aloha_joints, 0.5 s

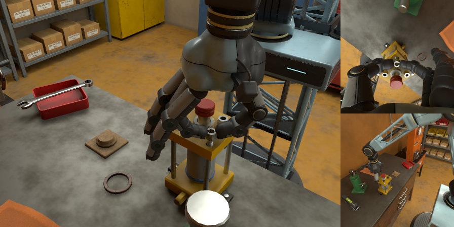R joints -14 20 2 106 -5 53 65, 658 155 1073, 4 -4 -100, 69 -72 6, 12, tips 0 -20 157, 30 95 176, 0 15 160, -30 95 176. Torso joints 491. Base. Camera 1010 342 1398, -65 -49 -58, -61 79 0
[-0.247, 0.348, 0.036, 1.849, -0.083, 0.918, 1.136, 0.08, 0.000, -0.020, 0.157, 0.030, 0.095, 0.176, 0.000, 0.015, 0.160, -0.030, 0.095, 0.176, 0.491, 0.000, 0.000, 0.000]

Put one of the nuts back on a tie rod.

[-0.248, 0.358, 0.037, 1.853, -0.081, 0.897, 1.138, 0.00, 0.000, -0.015, 0.154, 0.030, 0.094, 0.176, 0.000, 0.006, 0.155, -0.030, 0.095, 0.176, 0.491, 0.000, 0.000, 0.000]
